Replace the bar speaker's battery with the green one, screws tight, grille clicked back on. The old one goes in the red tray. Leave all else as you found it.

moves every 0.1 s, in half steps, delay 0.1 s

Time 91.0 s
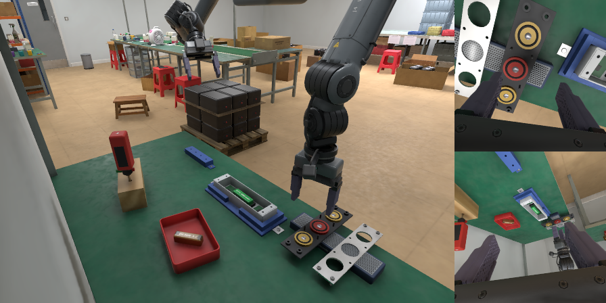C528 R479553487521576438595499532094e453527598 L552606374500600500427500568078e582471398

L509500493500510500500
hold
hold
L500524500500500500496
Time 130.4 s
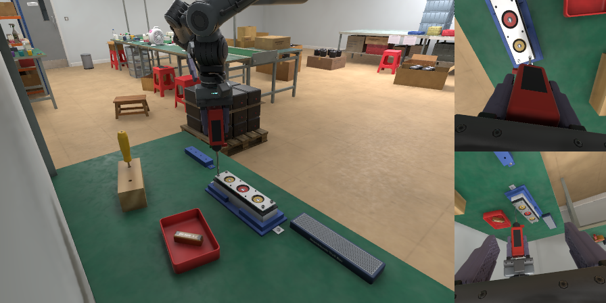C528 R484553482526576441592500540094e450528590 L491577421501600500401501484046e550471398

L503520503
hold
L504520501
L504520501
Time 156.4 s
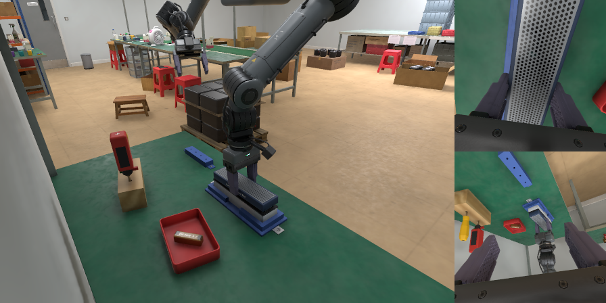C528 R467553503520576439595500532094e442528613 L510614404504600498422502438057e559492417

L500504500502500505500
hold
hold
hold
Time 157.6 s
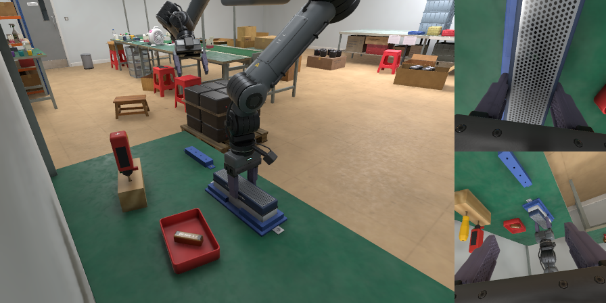C528 R467553503520576439595500531094e442528613 L510617404501600500422500438057e559493418

L500496500
L500488500
L500486500
L499490497
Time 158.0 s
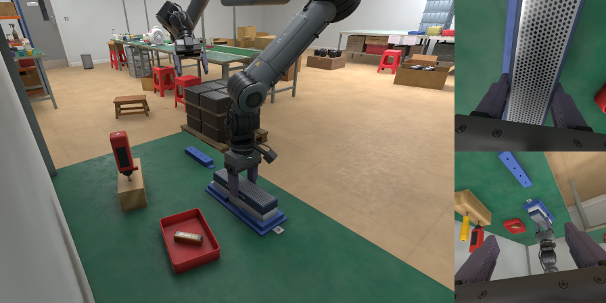C528 R467553503520576439595500531094e442528613 L510616405501600499422500438057e560493418

hold
hold
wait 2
L500500500
L500504500500500500523
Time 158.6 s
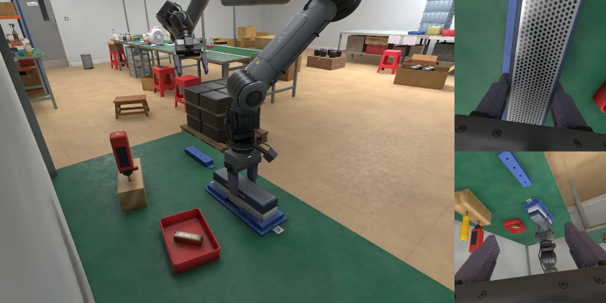C528 R467553503520576439595500532094e442528613 L510615404501600499422500438057e560492418

L501504498
hold
hold
hold
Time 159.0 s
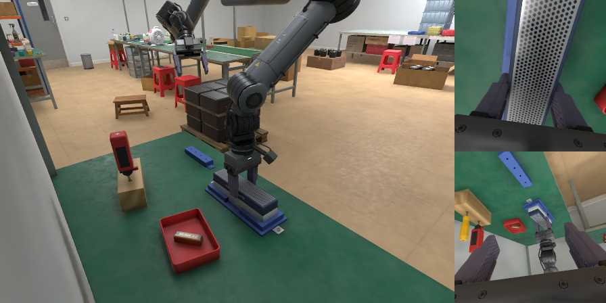C528 R467553503520576439595500532094e442528613 L510616404501600499422500438057e560493418

hold
L499496502500500500514
L499478502
L500456500
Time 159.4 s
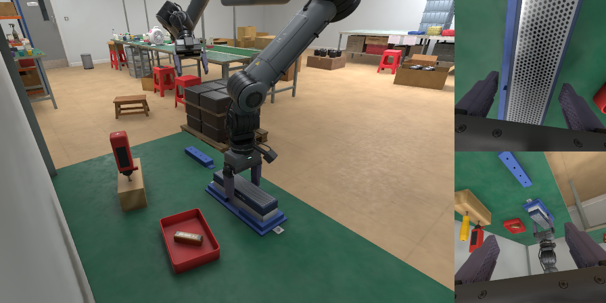C528 R467553503520576439595500532094e442528613 L510616404501600499422500438087e560493418

L501440498
L500434500
L502442501
L500454500
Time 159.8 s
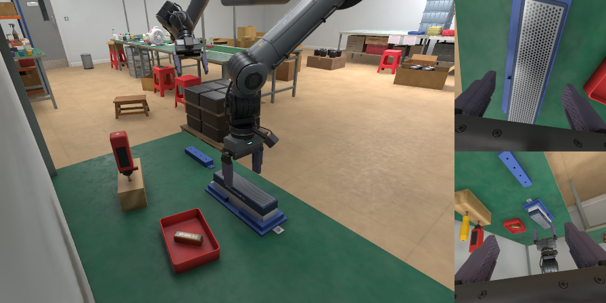C528 R467553503520576439595500532094e442528613 L510603404501600499422500438094e565485416

L500476500
hold
hold
L500500500
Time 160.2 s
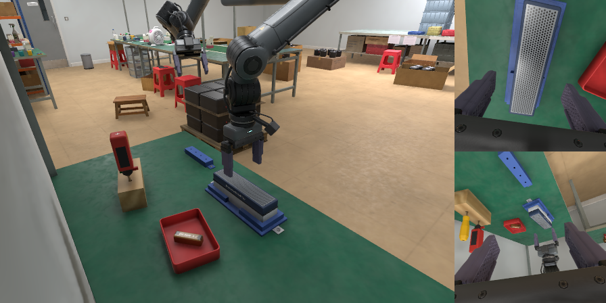C528 R467553503520576439595500532094e442528613 L510597404501600499422500438094e567482415

hold
hold
hold
hold
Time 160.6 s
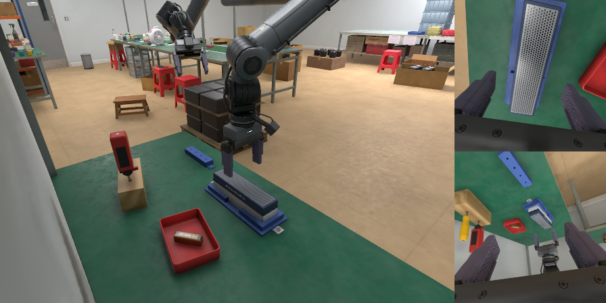C528 R467553503520576439595500532094e442528613 L510597404501600499422500438094e567482415

hold
hold
hold
hold
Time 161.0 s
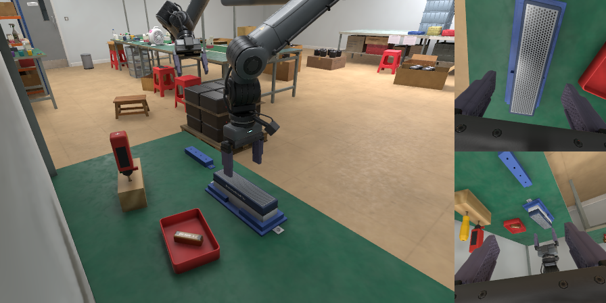C528 R467553503520576439595500532094e442528613 L510597404501600499422500438094e567482415

done
